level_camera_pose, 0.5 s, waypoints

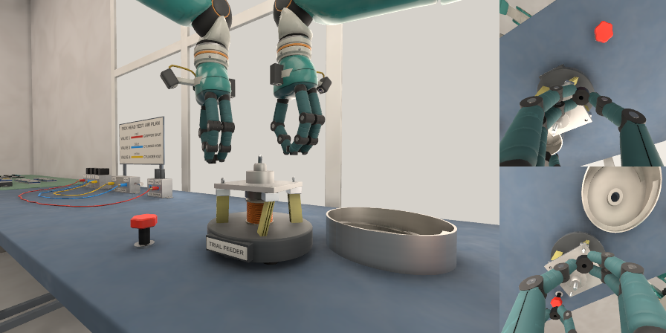R 77 -29 393, 0 100 1, 49 1 -87, 14, tips 0 -16 144, 12 15 146, -12 15 145. L -65 -16 391, 0 100 1, -46 0 89, 15, tips 0 16 145, 12 -17 146, -12 -15 146. Base. Camera 143, 0 2 100, 100 0 0
R519493348500600501549501413014t500500500i500500500m500500500 L484496348500600501454500589015t500500500i500500500m500500500 B500500500

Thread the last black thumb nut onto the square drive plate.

R519493348500600501549501413000t500519491i500484494m500484493 L489492343501600500454500589001t500492497i500509497m500507497
